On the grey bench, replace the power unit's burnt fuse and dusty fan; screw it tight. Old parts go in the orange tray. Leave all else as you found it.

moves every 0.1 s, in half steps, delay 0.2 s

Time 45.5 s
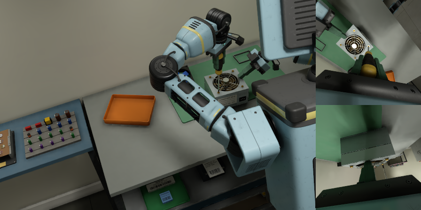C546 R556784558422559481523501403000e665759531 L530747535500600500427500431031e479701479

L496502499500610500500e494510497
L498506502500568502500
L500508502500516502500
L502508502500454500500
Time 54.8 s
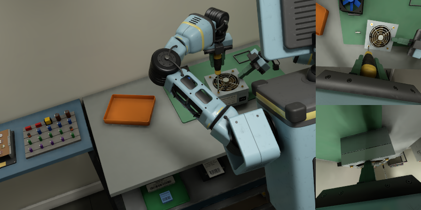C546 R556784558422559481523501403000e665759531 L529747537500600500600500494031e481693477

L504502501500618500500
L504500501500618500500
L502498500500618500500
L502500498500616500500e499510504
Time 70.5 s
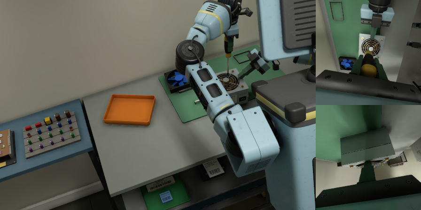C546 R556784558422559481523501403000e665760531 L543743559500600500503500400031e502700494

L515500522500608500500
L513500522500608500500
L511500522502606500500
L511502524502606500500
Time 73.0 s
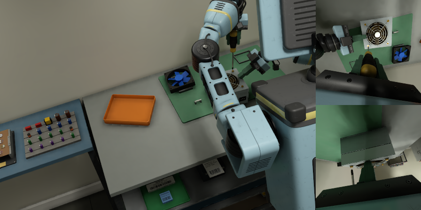C546 R556784558421559481523501403000e665760531 L549747569500600500401500511031e515706501

hold
hold
L497508504
hold
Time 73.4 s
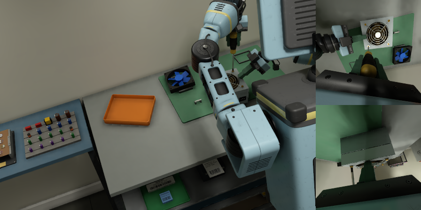C546 R556784558422559481523501403000e665759531 L549748569500600500401500511031e515705501

hold
hold
hold
L502508502500492502500
L501508504500452502500
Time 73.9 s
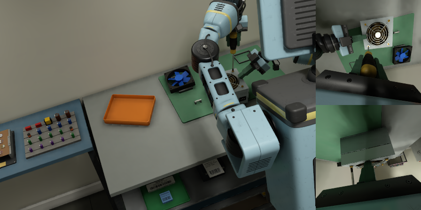C546 R556784557421559481523501403000e665759531 L549748569501600500401501511031e515705501

L503508505498410500500
L503508505498388500500
L503508505500384500500
L503506507500382500500
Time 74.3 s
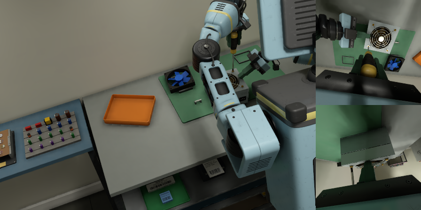C546 R556784558421559481523501403000e665759531 L550748569500600500410500456031e516705501

L501506506498384500500
L501506506498384500500
L499506506500384500500
L499506506500384500500
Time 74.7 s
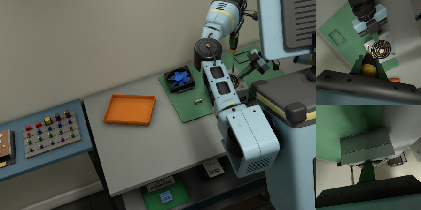C546 R556784558422559481523501403000e665759531 L550748570500600500465500406031e517704501

L497506508498384500500
L497506508498384500500
L497506506500382500500
L497506504500384502500
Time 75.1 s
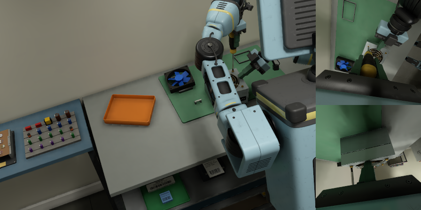C546 R556784558422559481523501403000e665759531 L549748571500600500558500418031e519704501

L495506503500384500500
L495506503500384500500
L495506503500384500500e496492497
L496506501500384500500
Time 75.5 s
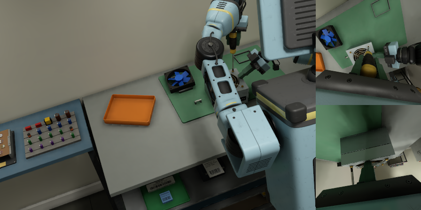C546 R556784558422559481523501403000e665759531 L549748571500600500598500481031e519703501

L496506501500384500500
L498506500500384500500
L498506500500384500500
L498506500498384500500
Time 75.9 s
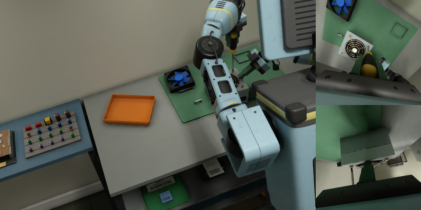C546 R556784558422559481523501403000e665759531 L548748570500600500571500570031e518701500

L498506500498384500500
L500506498500384500500
L500506498500392500500e496486497
L500506500500432500500
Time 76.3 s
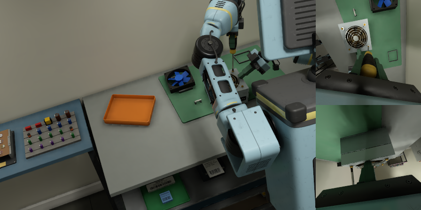C546 R556784558422559481523501403000e665759531 L548748570500600500503500600031e517701500

L502506502500474502500
hold
hold
hold
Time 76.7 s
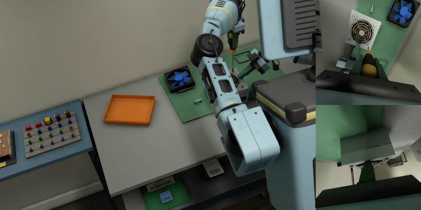C546 R556784558422559481523501403000e665759531 L548748569500600500463500593031e517698499

L497500504
L499496504500508500500
L499496504500546500500
L497498504502588500500
L497500506502608500500
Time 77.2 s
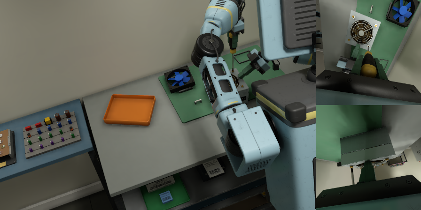C546 R556784558422559481523501403000e665759531 L548747570500600500477500597031e517699500

L499500506502612500500
L501500506500612500500
L501500506500612500500
L503502505500614500500
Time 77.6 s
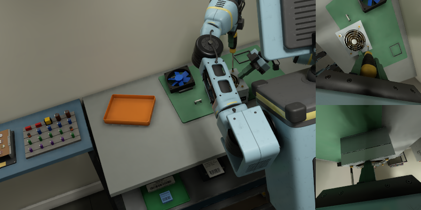C546 R556784558422559481523501403000e665759531 L548747570500600500547500588031e517700500

L503500505502616500500
L503500505502618500500
L504500503500616500500
L504502501500618500500
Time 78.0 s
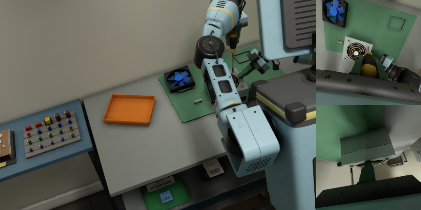C546 R556784558422559481523501403000e665759531 L548747571500600501597500522031e519702501

L504502501500618500500
L504500501500618500500
L504500501500618500500
L502500498502616500500
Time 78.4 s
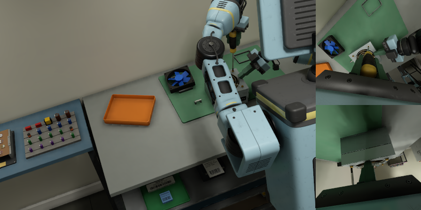C546 R556784558422559481523501403000e665759531 L549747571500600500579500439031e519703501

L501500496500618500500
L501500496500618500500
L500502498500618498500
L498502498500618498500
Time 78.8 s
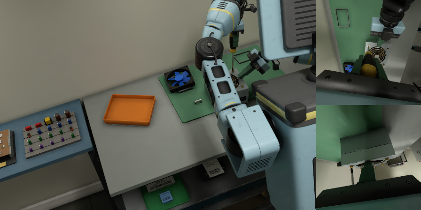C546 R556784558422559481523501403000e665759531 L550747570499600500503500400031e519704501

L498500498500618500500
L498500498502616500500
L496500497502616500500
L496504499500582500500
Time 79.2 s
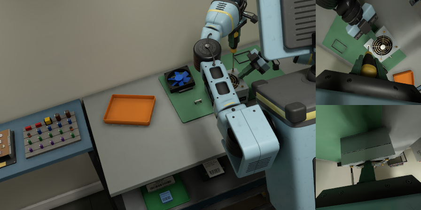C546 R556784558422559481523501403000e665759531 L550747570500600500424500435031e517705501

L498510500500534500500
L502510502500474500500
L503506505500418500500e504492501
L503506507498388500500
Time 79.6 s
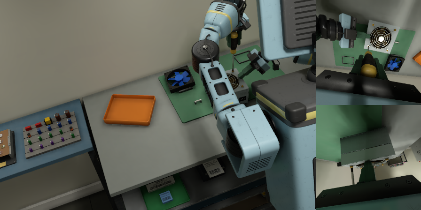C546 R556784558422559481523501403000e665759531 L549748569500600500403500474031e516706501

L503506507498380500500
L501506506498380500500
L499506508500380500500
L499506508500380500500
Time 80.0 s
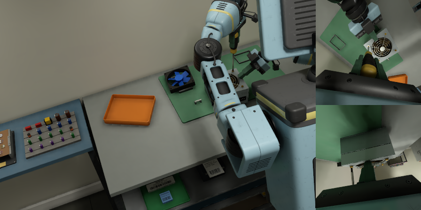C546 R556784558421559481523501403000e665759531 L550748570500600500451500413031e517704501

L499506508500380500500
L497506508500380500500
L497506506500380500500
L495506505500380500500
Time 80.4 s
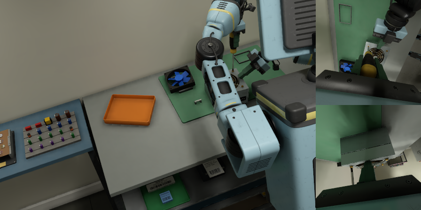C546 R556784558422559481523501403000e665759531 L550748571500600500537500407031e519704501

L495506505500380500500
L495506503500380500500
L495506503500380500500
L494506501500380500500
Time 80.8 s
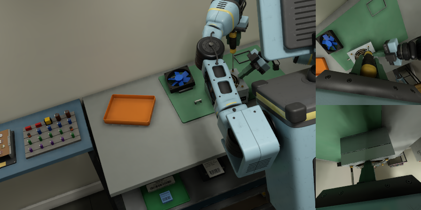C546 R556784558422559481523501403000e665759531 L549748571500600500598500481031e519703501

L496506501500380500500
L496506501500382500500e495488495
L496506499500384500500
L498506500500384500500
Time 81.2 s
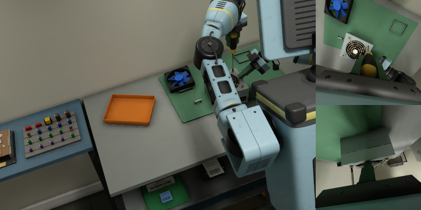C546 R556784558422559481523501403000e665759531 L548748571500600500584500554031e518702501

L498506500498386500500
L500506500498386500500
L500506498500384500500
L500506498500406500500
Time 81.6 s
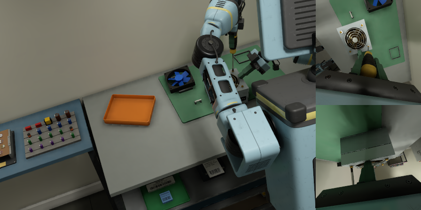C546 R556784558422559481523501403000e665759531 L548748570500600500515500599031e517700500

L500506502500450500500
hold
hold
hold
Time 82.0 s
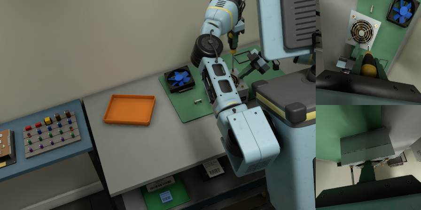C546 R556784558422559481523501403000e665759531 L548748569500600500463500593031e517699499

L498500502
L498496502500506500500
L497496504500546500500
L499498506500588500500
L499500506500606500500
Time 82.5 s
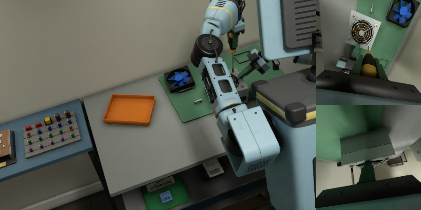C546 R556784558421559481523501403000e665759531 L548747569500600500469500595031e517699500

L499500506502610500500
L501500506502612500500
L499500506502612500500
L501500504500614500500
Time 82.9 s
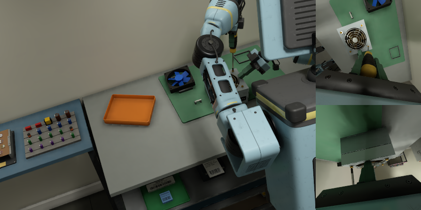C546 R556784558422559481523501403000e665759531 L548747570500600500537500593031e517700500

L501502504500616500500
L505502505500618500500
L506500503502616500500
L504500503502618500500
